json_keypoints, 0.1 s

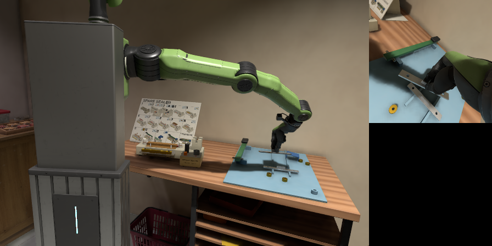R 238 -722 931, 0 9 -100, 100 5 0, 0, tips 15 38 124, 24 52 126, 6 54 125, -10 42 56. Base. Camera -765 -314 1235, 98 1 -20, 2 -100 4
{"arm": {"points": [238.1, -732.9, 1050.9, 227.7, -722.2, 931.4, 247.7, -721.1, 931.4], "thumb": [14.7, 38.4, 124.2], "index": [23.6, 52.2, 126.3], "middle": [6.0, 53.5, 125.3], "ring": [-9.9, 42.1, 55.7]}, "base": [0.0, 0.0, 0.000]}

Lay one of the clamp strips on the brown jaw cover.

{"arm": {"points": [239.7, -731.9, 1051.3, 229.2, -721.2, 931.8, 249.6, -720.1, 931.9], "thumb": [16.8, 50.1, 120.3], "index": [21.9, 45.2, 123.9], "middle": [5.4, 47.9, 123.2], "ring": [-9.9, 42.2, 55.6]}, "base": [0.3, 0.0, 0.074]}
